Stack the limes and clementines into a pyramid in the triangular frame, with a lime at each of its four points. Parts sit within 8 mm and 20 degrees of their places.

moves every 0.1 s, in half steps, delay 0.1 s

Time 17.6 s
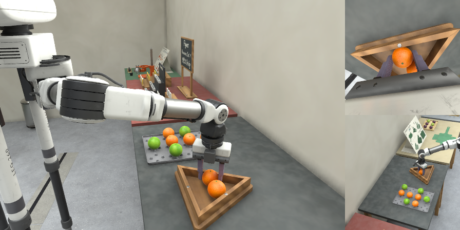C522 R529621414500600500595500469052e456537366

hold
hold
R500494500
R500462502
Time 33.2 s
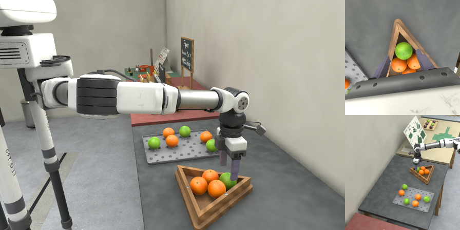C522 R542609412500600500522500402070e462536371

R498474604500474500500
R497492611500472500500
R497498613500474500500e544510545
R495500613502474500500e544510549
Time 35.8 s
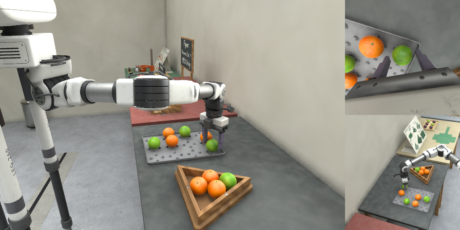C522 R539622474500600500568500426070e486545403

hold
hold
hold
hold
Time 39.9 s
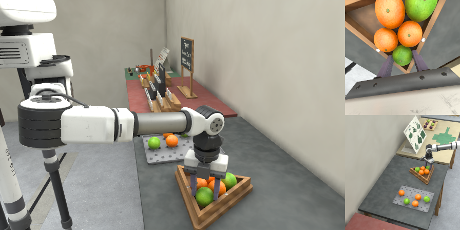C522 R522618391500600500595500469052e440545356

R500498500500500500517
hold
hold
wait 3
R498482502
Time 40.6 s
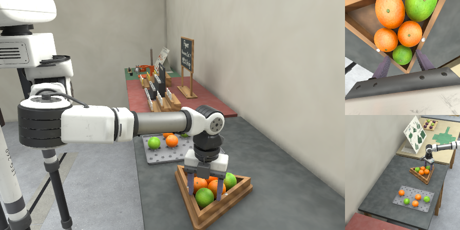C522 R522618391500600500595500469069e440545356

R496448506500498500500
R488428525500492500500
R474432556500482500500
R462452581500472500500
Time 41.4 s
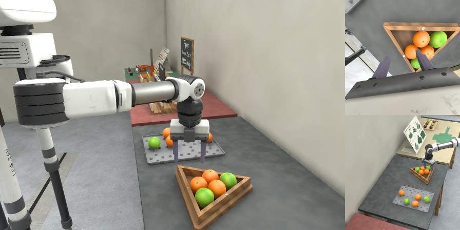C522 R511602415500600499600500496069e440535357

R452500600500468500500
R452500602500466500500
R452500602500466502500
R452500600502468502500
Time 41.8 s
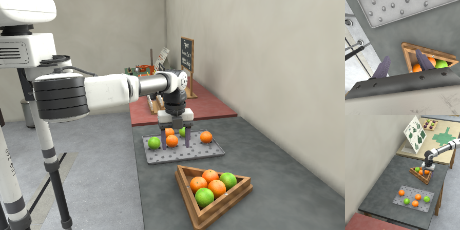C522 R500602436500600499598500520069e447534361

R452500600502468500500
R452500602502466500500
R452500602500466500500
R452502600500468500500
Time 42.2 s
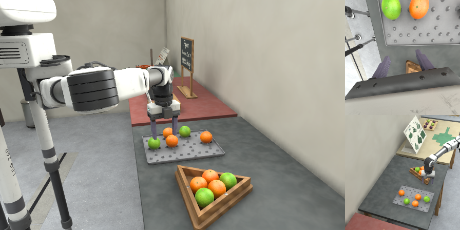C522 R490602457500600500590500544069e460533370

R452508600500468500500
R457522590500470502500
R467540569502476502500
R479540542502484500500
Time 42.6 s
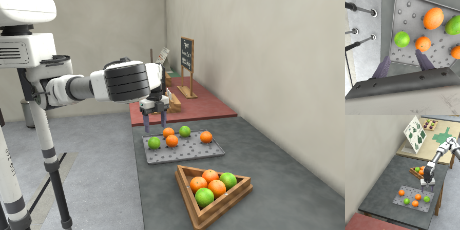C522 R480605477500600499578501563069e475533386

R491522519
hold
hold
hold
R500528498
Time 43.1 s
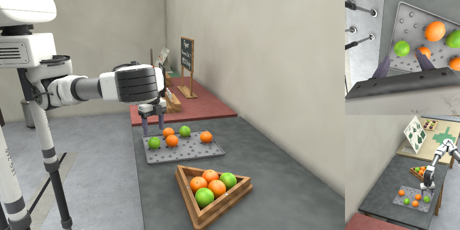C522 R478610481500600500575500566069e479536391

R498556498e508536501
R498564498
R500552498
R500528498
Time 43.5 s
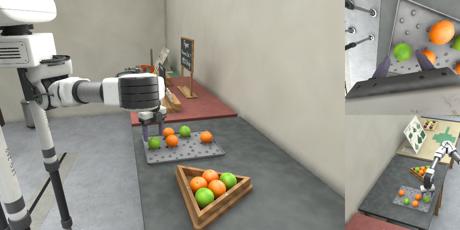C522 R478619480500600500575500566069e480542391

R500508500
R500500500
hold
R500500500500500500481
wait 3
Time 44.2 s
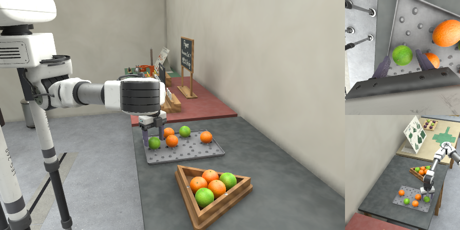C522 R478622480500600500575500566069e481543392

hold
hold
R500496500
R500470500
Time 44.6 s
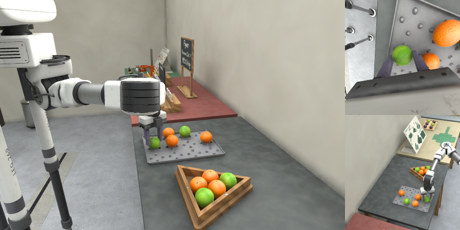C522 R478622480500600500575500566052e481543392

R502442498
R505418492
R512410479
R527422456
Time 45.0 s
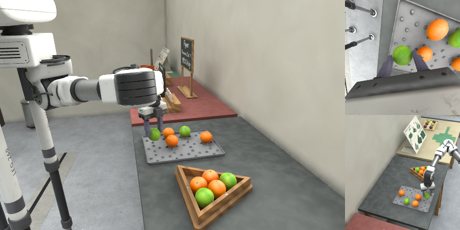C522 R479609479500600500575500566052e479538390

R541444435
R550468420
R553484411
R553492411
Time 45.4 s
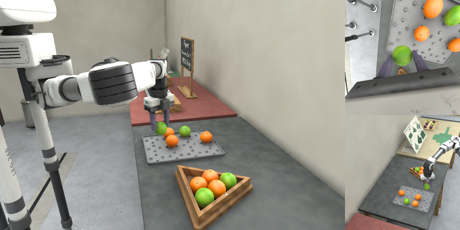C522 R488599465500600500575499566052e468532378

R555494411
R555494411
R553494409498498500500
R553494409e462514471
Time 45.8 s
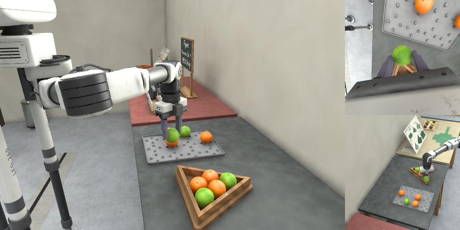C522 R501597444500600500575500567052e454535365

R553496411
R555500413
R553506413
R544522426
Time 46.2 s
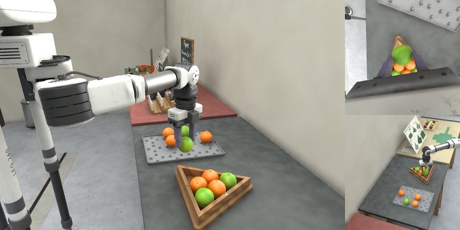C522 R511597427500600500574500567052e449537362

R532532447
R518524472500500500500
hold
R500500500
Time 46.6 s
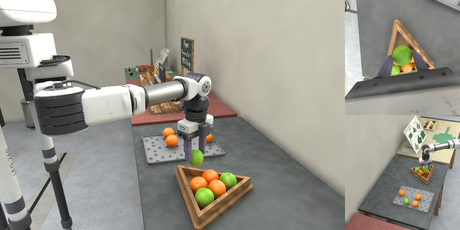C522 R517602418500600500574500567052e447541360

hold
hold
hold
R498526500
R496552500
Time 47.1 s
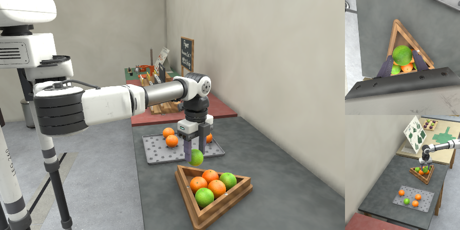C522 R517604418500600500574500567052e447541360

R496566500
R498560500
R500546500
R500532500
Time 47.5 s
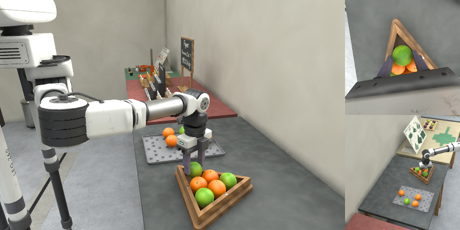C522 R516615418500600500574500567052e447546359

R500516500
hold
hold
R500500500500500500517
hold
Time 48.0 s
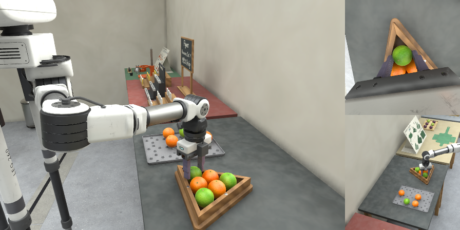C522 R516618418500600500574500567052e448548359

hold
hold
R500494500
R498468504
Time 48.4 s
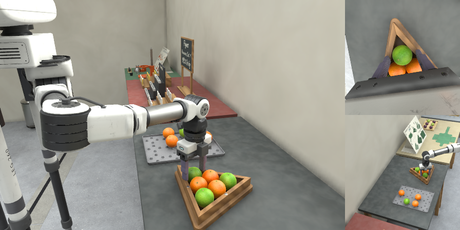C522 R516618418500600500574500567069e448548359

R497440510
R491430535
R483436562
R477458586
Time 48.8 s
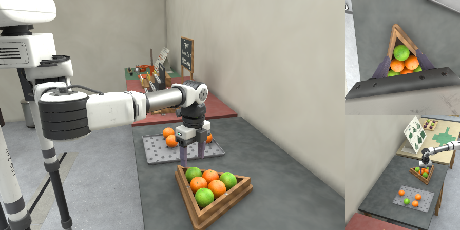C522 R514605425500600500574500567069e450541361

R474480596
R474494600
R474498600
R472500601
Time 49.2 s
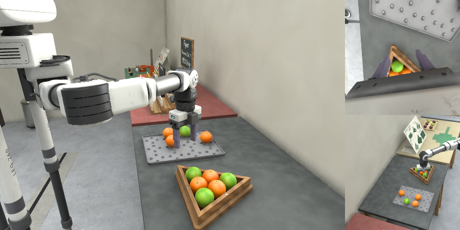C522 R509602443500600500574500567069e457539367

R472500601
R472500601
R472502601
R474508600e558506570
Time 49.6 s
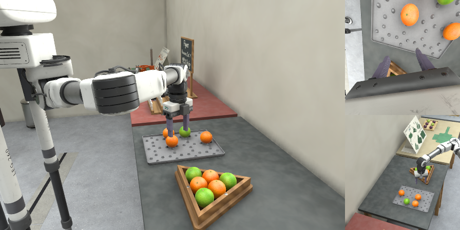C522 R503602464500600500574500567069e469537378

R476516596e554510570
R480532578e543516559
R484542555e532522546
R490530529
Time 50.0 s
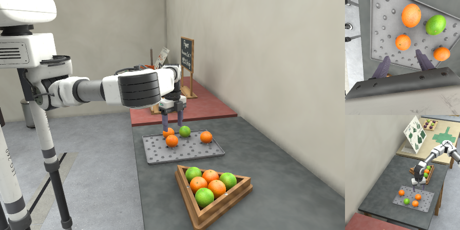C522 R498607482500600500574501567069e480539392

hold
hold
hold
R500534500
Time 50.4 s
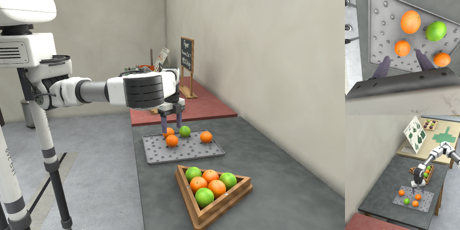C522 R497610485500600500574500567069e482541396

R500566500
R498574498
R500558500
R500534500
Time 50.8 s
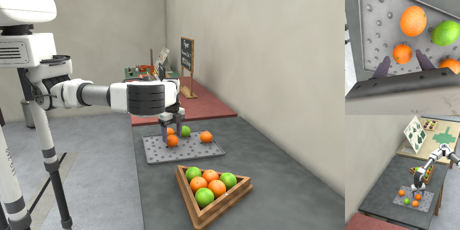C522 R497622484499600500574501567069e483546396

R500512500
hold
hold
R500500500500500500481
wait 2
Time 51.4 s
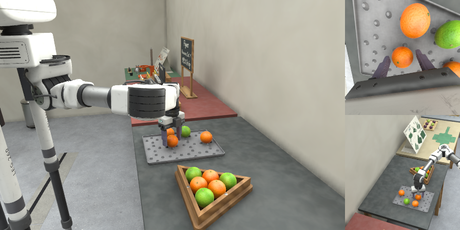C522 R497625484500600500574500567069e484548396

hold
hold
hold
R500494500
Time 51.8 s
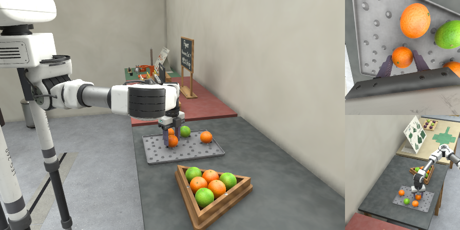C522 R497625484500600500574500567053e484548396

R500470500
R502440498
R505416490
R510408477
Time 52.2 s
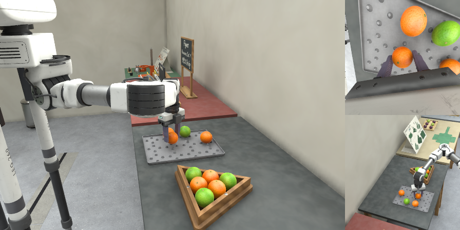C522 R497619484500600500574500567052e483545396

R522422454
R534444429
R543466412
R545480406
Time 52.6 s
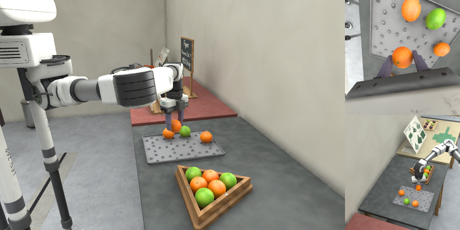C522 R502603475500600500574500567052e477537388

R545488406e455508445
R545492406
R546492404
R544492404
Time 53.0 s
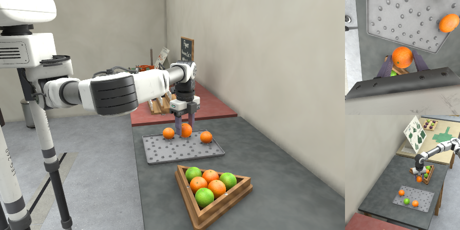C522 R513599453500600500574500567052e465538374

R545492406
R545492406
R545490406
R545492406
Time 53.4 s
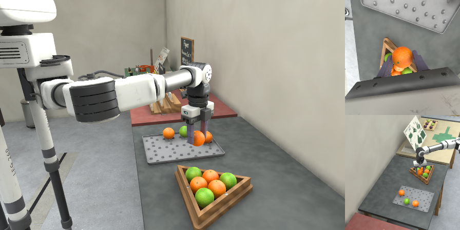C522 R521598435500600500574500567052e460538369

R547496406
R545504408
R536518423
R525530442
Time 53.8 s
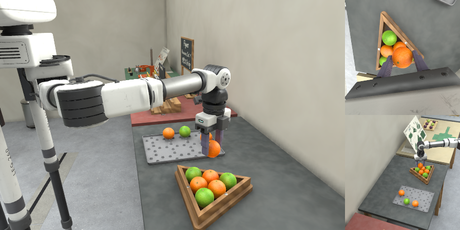C522 R531597416500600501574500567052e455539365

R516524469
hold
hold
hold
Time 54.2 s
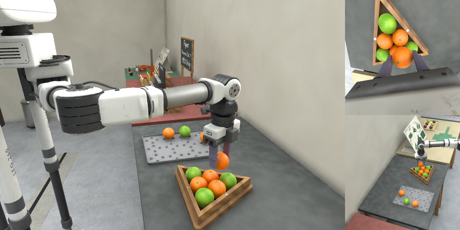C522 R535601408500600500574500567052e455542364

R500520500
R500542500
R500544502
R500530502
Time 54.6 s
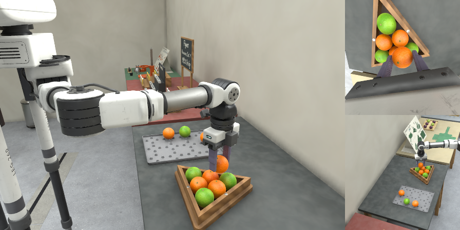C522 R535607408500600500574500567052e455545364

R500516500
hold
hold
hold
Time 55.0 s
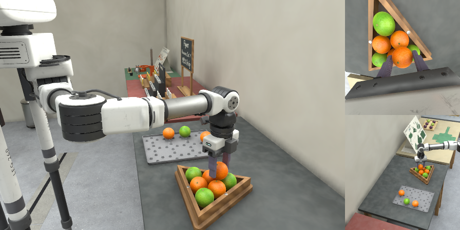C522 R535610408500600500574500567052e455546364

R500500500500500500517
hold
hold
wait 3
R500480502
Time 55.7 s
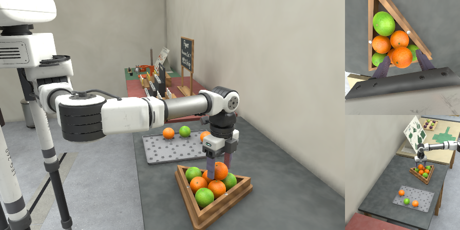C522 R535610408500600500574500567069e455546364

R500446502
R500424520
R500426550
R503448582
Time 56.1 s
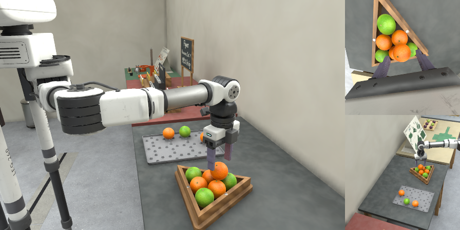C522 R535600409500600500574500567069e455541365

R502478600
R503502610
R503512612
R503514612
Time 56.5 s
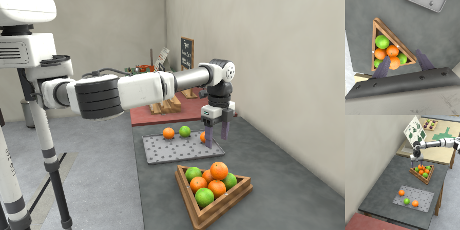C522 R535594429500600500574500567069e464537372

R501514612
R501514612
R503516610
R503516610
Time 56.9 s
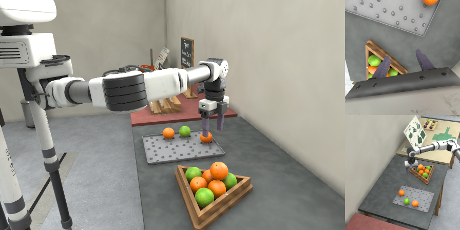C522 R535597456500600500574500567069e478538388

R501516612
R501518612
R503524610
R502536594
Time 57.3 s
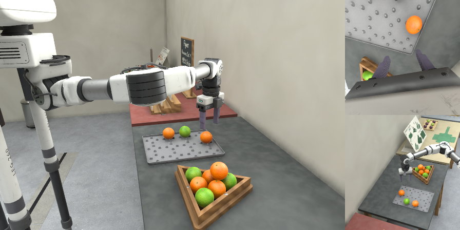C522 R535601476500600500574500567069e485540401

R502548572
R502544544
R500524520
hold
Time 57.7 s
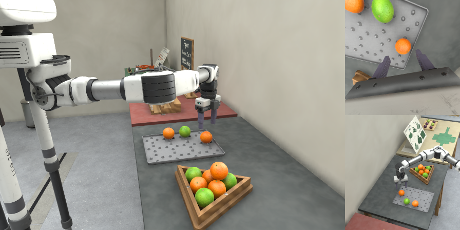C522 R535609492499600500574501567069e490544414

hold
hold
R500534500
R498564500
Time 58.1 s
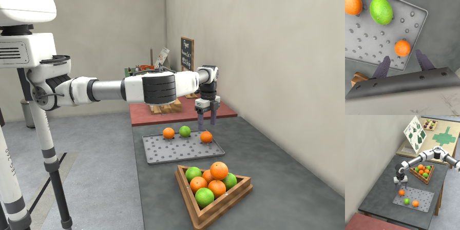C522 R535610493500600500574500567069e490545414

R498572500
R500556500
R500534500
hold
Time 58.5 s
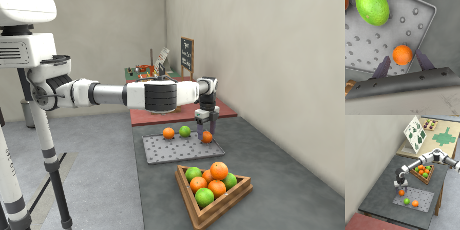C522 R535624493500600500574500567069e491552415

hold
hold
R500500500500500500481
hold
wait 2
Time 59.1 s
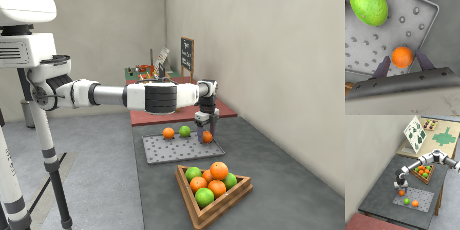C522 R535625493500600500574500567069e491552415

hold
hold
hold
hold
R500482500
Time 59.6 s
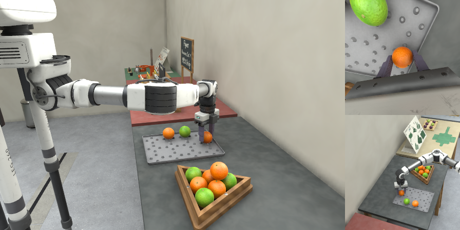C522 R535625493500600500574500567053e491552415

R500454500
R500426498e498470494
R500406494
R496404478
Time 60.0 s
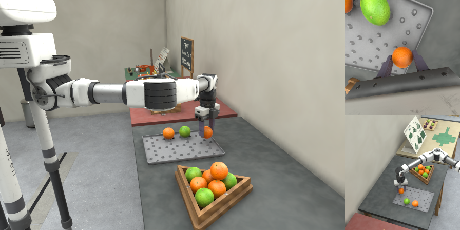C522 R535616493500600500574500567052e491548414

R492414450
R488436425
R485458409
R482474401
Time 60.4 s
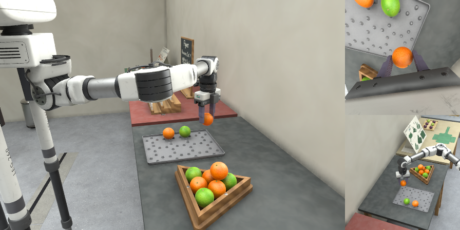C522 R534598484500600500574500567052e487539406

R480482397
R482484395
R482484395
R482484397
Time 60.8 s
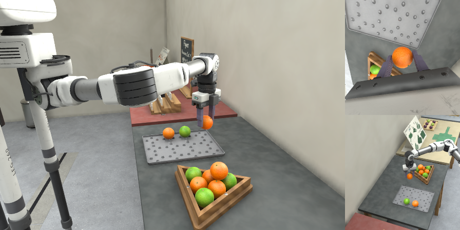C522 R529593459500600501574499567052e474536384

R482484397
R482484397
R482486397
R482488397
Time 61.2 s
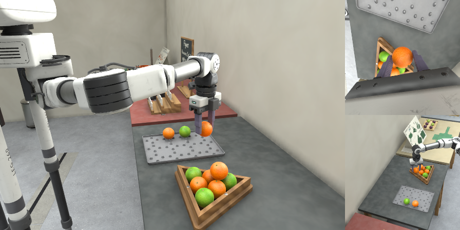C522 R526591440500600500574500567052e464535373

R482492397
R482504405
R486522423
R490528451
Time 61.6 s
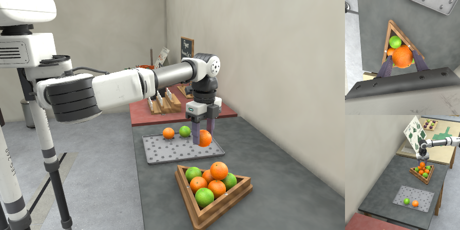C522 R523589419500600501574499567052e451536363

R496516478
hold
hold
hold
